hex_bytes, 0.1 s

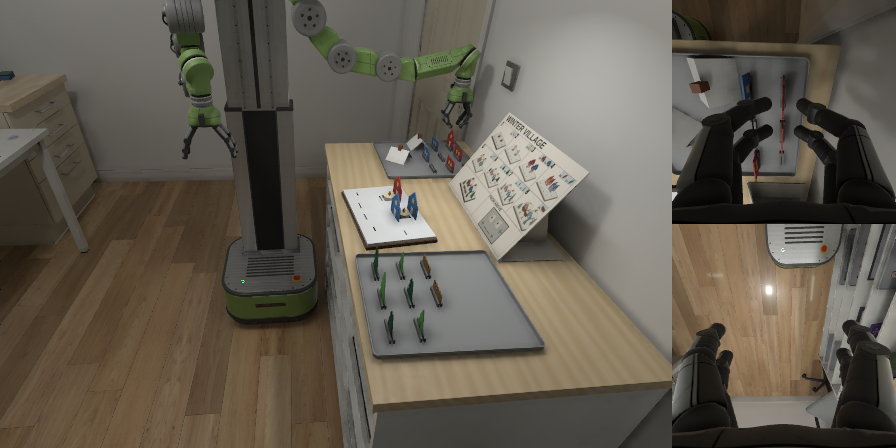R -379 517 1130, 0 100 0, 99 0 11, 126, tips 18 -74 147, 18 74 147, -18 74 147, -18 -74 147. L 495 549 1532, 0 100 1, 99 0 10, 26, tips 18 21 147, 18 -21 146, -18 -21 147, -18 21 147. Base. Camera 1524, 1 57 82, 100 -3 0

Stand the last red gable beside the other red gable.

8008008008008008000008008008008008008008008008008008008007FC7FF8808007EE800DC28007F180080080080080080C8008007F4800800800800
